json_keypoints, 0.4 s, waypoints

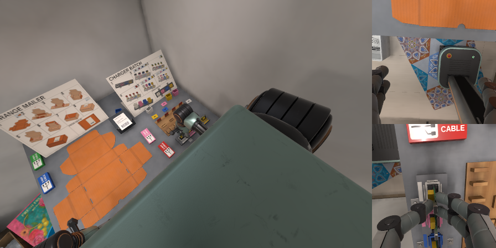R 371 -277 86, 7 0 -100, 100 0 7, 0, tips 0 -8 145, 12 9 146, -12 9 147. L 250 269 141, 0 0 -100, 0 -100 0, 126, tips 0 75 145, 12 -74 147, -12 -74 147. Base. Camera 99 -46 816, 36 -35 -86, -69 -72 0
{"right": {"points": [362.4, -276.7, 205.4, 360.8, -277.2, 85.0, 380.8, -277.1, 86.4], "thumb": [0.0, -8.2, 144.8], "index": [11.5, 9.2, 146.3], "middle": [-11.5, 8.9, 146.6]}, "left": {"points": [250.2, 269.3, 260.9, 250.0, 196.3, 140.8, 250.1, 342.4, 140.9], "thumb": [0.0, 75.1, 145.4], "index": [11.5, -74.1, 146.5], "middle": [-11.5, -74.1, 146.5]}, "base": [0.0, 0.0, 0.000]}

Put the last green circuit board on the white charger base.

{"right": {"points": [363.6, -276.0, 200.7, 360.6, -276.5, 80.4, 380.6, -276.6, 81.5], "thumb": [0.0, -0.2, 141.2], "index": [11.5, 3.4, 144.0], "middle": [-11.5, 1.9, 143.7]}, "left": {"points": [250.5, 268.6, 260.9, 250.4, 195.6, 140.9, 250.5, 341.7, 141.0]}, "base": [0.0, -0.2, -0.001]}
